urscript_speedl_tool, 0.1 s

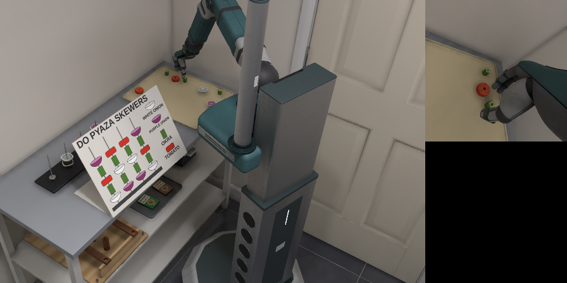R -84 1268 1914, 0 100 -1, -41 1 91, 46, tips 15 16 125, 21 77 125, 4 77 125. Base. Camera 1345, 3 66 75, 100 -5 0

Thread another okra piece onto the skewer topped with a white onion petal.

speedl(in_tool([-0.051, 0.029, 0.053, 0.04, 0.06, 0.06]), a=5)
rq_move(132)
set_thumb([0.000, 0.000, 0.000])
set_index([0.000, 0.000, 0.000])
set_middle([0.000, 0.000, 0.000])
set_base([0.000, 0.000, 0.00])
